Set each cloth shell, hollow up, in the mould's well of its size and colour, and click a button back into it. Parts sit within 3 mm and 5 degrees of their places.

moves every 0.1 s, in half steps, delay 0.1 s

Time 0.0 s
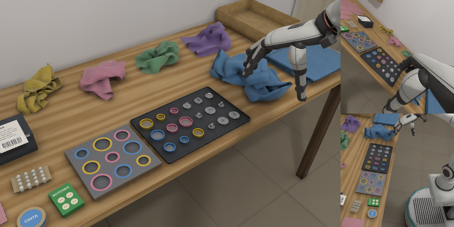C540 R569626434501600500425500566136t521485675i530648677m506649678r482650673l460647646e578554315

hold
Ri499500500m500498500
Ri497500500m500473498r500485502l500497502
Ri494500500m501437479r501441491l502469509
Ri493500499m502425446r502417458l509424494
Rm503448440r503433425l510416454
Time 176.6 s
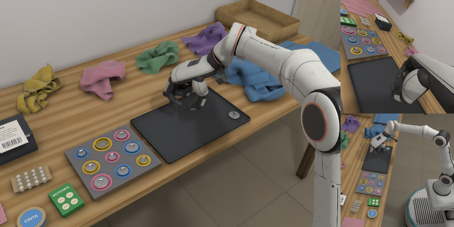C540 R517667457499600501404499529002t524550655i526584657m509562605r486557593l469556585e569584352

R600502527499466498500
R599504525499466498500
R599506525496466498500
R597508526496466498500
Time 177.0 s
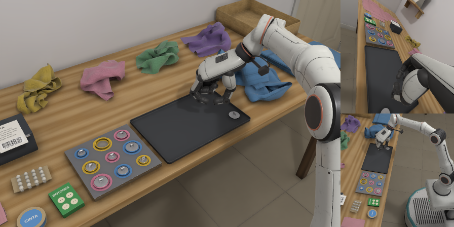C540 R538668463499600501400499503002t524550655i526584657m509562605r486557593l469556585e576591364

R585510523498466497500
R569512517498468497500
R546512509498474497500
R527512503498482497500
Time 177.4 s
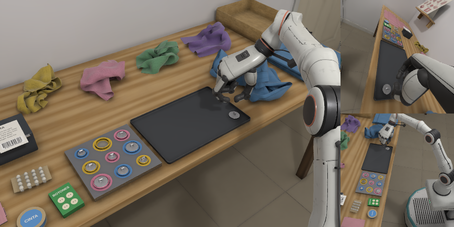C540 R553670468499600501402499480002t524550655i526584657m509562605r486557593l469556585e580602376

R513508501498490497500
hold
hold
hold
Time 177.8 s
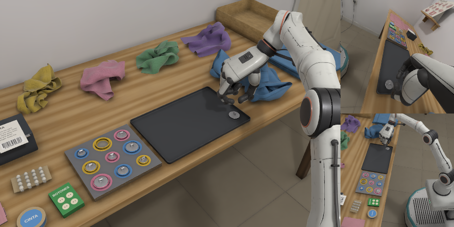C540 R554672468500600500403500475002t524550655i526584657m509562605r486557593l469556585e581605378

R499498496500500500500
hold
R500504497
R500516497
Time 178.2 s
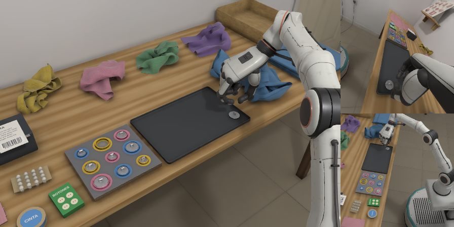C540 R554672468500600500403500475002t524550655i526584657m509562605r486557593l469556585e581605378

R499532496
R500540493
R499540496
R500532497
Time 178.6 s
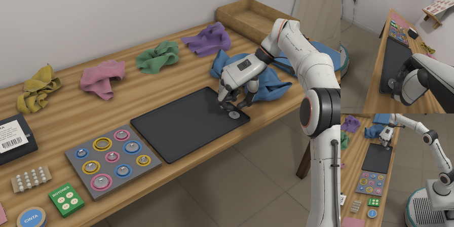C540 R554680467500600500403500475002t524550655i526584657m509562605r486557593l469556585e581605378

R500522497
hold
R500500497
hold
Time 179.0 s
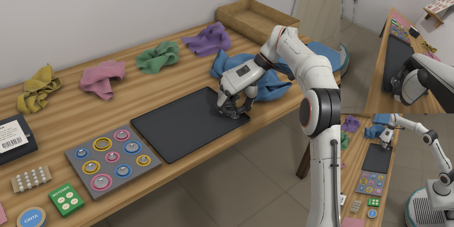C540 R554684467500600500403500475002t524550655i526584657m509562605r486557593l469556585e581605378

hold
Rt500503500i500496500
Ri500495500
Rt500503500i500495500
Rt500504500i500495500
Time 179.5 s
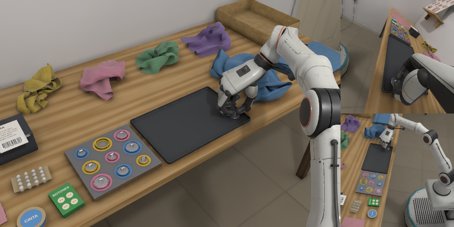C540 R554684467500600500403500475000t524552655i526580657m509562605r486557593l469556585e581605378

Ri501495500
Rt500504499i501495499
Rt500501498i500498498m500500499l501500499
Rt500503497i500497497m500500496r500500496l501501496
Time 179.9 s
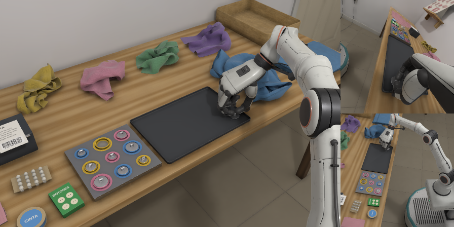C540 R554684467500600500403500475000t524554655i526577657m509561605r486557593l470556584e581605378

R499494498t501503498m500500495
R499486498t501504499i501496499m500500495r500500496l501501496
R500472497500502500500m500500495r500500496l501501497
R500454497500510500500m500500496r500501496l500501497
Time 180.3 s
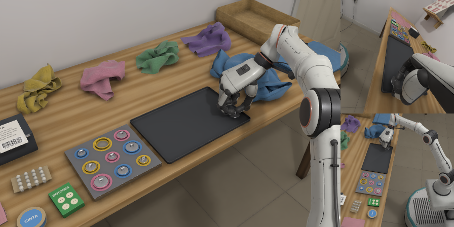C540 R554681467500600500403500476000t525555655i527577657m509562598r486557588l470557579e581604378

R487446492500518500500m500500496r500501496l500501497
R457452481500524500500m500500496r500501496l500501497
R427464471500528500500
R407476463502530499500m500501497r500502498l500500498
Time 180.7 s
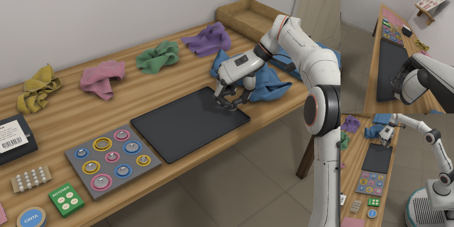C540 R546671464500600499400500493000t525555655i527577657m509562593r486558583l469559575e578596369

R399486459502530499500
R395492457501530502500
R394494458501530502500
R397494458503530500500
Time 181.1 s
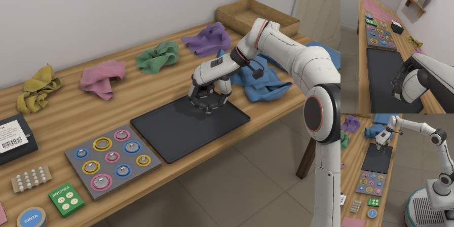C540 R524669456500600499401501516000t525555655i527577657m509563591r486560582l469558574e571586356

R397496458503530500500
R397496458501532502500
R395498460501532502500
R395498460503530500500
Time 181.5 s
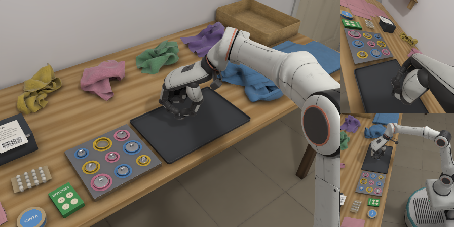C540 R501669447500600499408501539000t525555655i527577657m509563591r486560582l469558574e566581345

R397500458503530500500
R397500458503530500500
R398500460503530500500
R398502460501530502500
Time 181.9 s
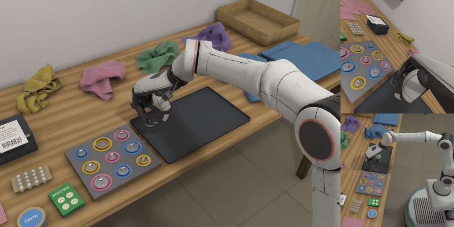C540 R479669439501600499419501559000t525555655i527577657m509563591r486560582l469558574e561579338

R400504461503530500500
R402506462503530500500
R408508465503528500500
R420510471503530500500
